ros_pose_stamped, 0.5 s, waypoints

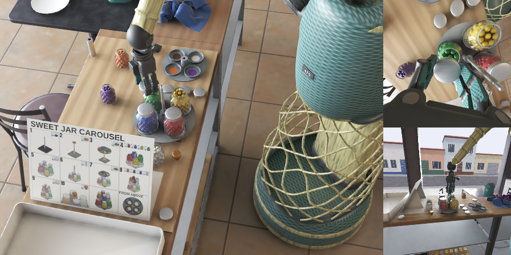R 668 -307 975, 0 0 -100, -6 100 0, 54. Base. Camera 1120 879 2388, -28 -53 -80, -87 50 -3
pose: {position: {x: 0.6684, y: -0.3068, z: 0.9746}, orientation: {x: -0.028, y: 1.000, z: 0.002, w: 0.002}}
gripper: {position: 0.0544}
base: {forward: 0.0000, left: 0.0000, turn_left: 0.000}

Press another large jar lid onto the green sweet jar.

pose: {position: {x: 0.6476, y: -0.3080, z: 0.9576}, orientation: {x: -0.027, y: 1.000, z: 0.002, w: 0.002}}
gripper: {position: 0.0398}
base: {forward: 0.0001, left: 0.0001, turn_left: 0.000}
